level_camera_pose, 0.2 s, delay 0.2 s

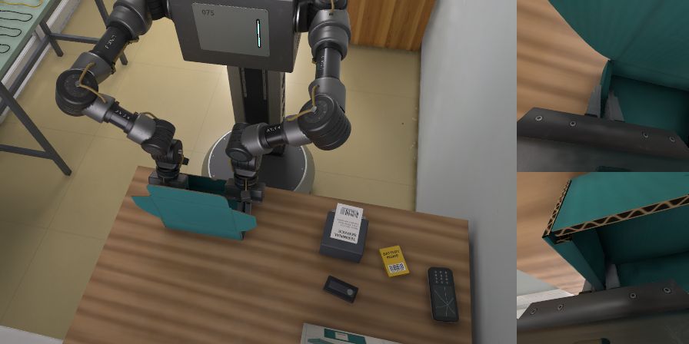R -335 1211 616, -10 88 -47, 98 0 -20, 9. L -101 1184 564, -10 86 -50, -98 0 20, 9. Base. Camera 1239, -4 85 52, 100 5 0
R416803404490588453598500480009 L475796391490586450402500520009 B500500500

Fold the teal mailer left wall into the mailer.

R416804404490587451598500479007 L475798391489587451402500520009
